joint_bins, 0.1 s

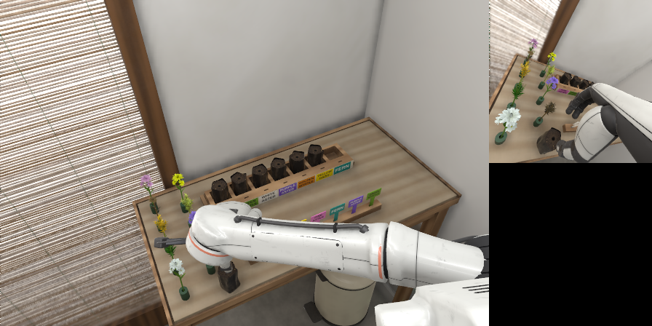R joints -50 -6 111 -63 83 64, 455 272 131, 1 -1 -100, 90 -43 2, 65, tips 21 24 177, 33 110 178, 9 110 178, -14 57 94, -31 55 84. Torso joints 341. Base. Camera -80 356 918, 70 -19 -68, -33 -94 -8

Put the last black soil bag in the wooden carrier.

126 130 130 128 127 133 121 128 128 128 128 128 128 128 128 128 128 128 128 128 128 128 128 128 128 128
